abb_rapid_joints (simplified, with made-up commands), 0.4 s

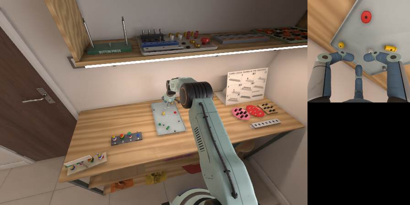R joints 3 63 59 -1 40 -107, 714 -38 62, 24 -3 -97, -25 96 -9, 26, tips 0 -21 133, 18 11 132, -18 11 132. Torso joints 320. Base. Camera 49 197 774, 70 -11 -71, -16 -99 0
MoveAbsJ [2.7,62.8,59.2,-1.0,39.9,-107.1], v10, fine, tool0;
g_MoveTo 26.0;
Set_thumb [0.0,-20.7,132.7];
Set_index [18.2,10.8,132.4];
Set_middle [-18.3,10.5,132.2];
Set_torso [319.5];
Set_base [0.0,0.0,0.0];

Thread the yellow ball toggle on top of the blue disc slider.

MoveAbsJ [6.6,72.0,41.0,0.7,46.5,-117.3], v200, fine, tool0;
g_MoveTo 25.8;
Set_thumb [0.0,-20.2,132.7];
Set_index [18.9,10.6,132.5];
Set_middle [-18.9,9.9,132.3];
Set_base [-0.1,-0.2,0.0];
